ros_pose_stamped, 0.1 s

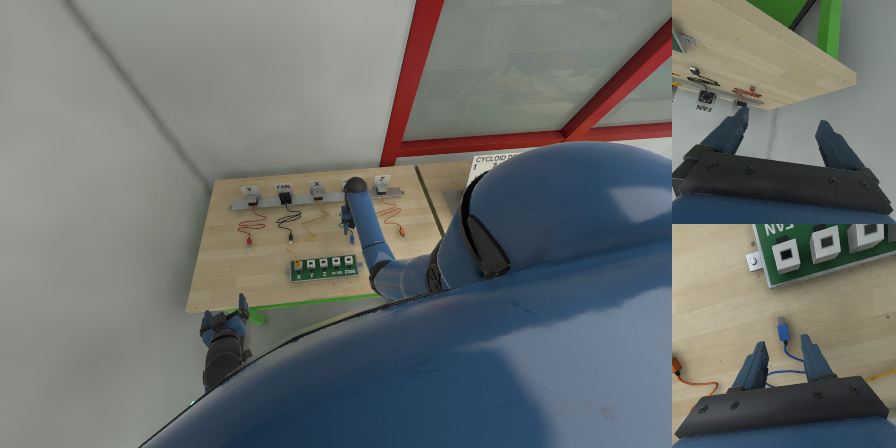R 450 -310 60, -18 8 -98, 45 89 0, 46. L 369 200 143, 82 0 -57, 0 100 0, 94. Base. Camera 88 -32 867, 45 -25 -86, -48 -88 0
right_pose: {position: {x: 0.4500, y: -0.3097, z: 0.0598}, orientation: {x: -0.229, y: -0.969, z: -0.021, w: 0.096}}
right_gripper: {position: 0.0463}
left_pose: {position: {x: 0.3692, y: 0.2002, z: 0.1434}, orientation: {x: -0.001, y: 0.887, z: 0.000, w: 0.461}}
left_gripper: {position: 0.0940}
base: {forward: 0.0000, left: 0.0000, turn_left: 0.000}

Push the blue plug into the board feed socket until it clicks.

right_pose: {position: {x: 0.4486, y: -0.3088, z: 0.0512}, orientation: {x: -0.227, y: -0.962, z: -0.035, w: 0.146}}
left_pose: {position: {x: 0.3696, y: 0.1998, z: 0.1434}, orientation: {x: 0.000, y: 0.887, z: 0.000, w: 0.461}}
base: {forward: 0.0001, left: -0.0001, turn_left: 0.000}
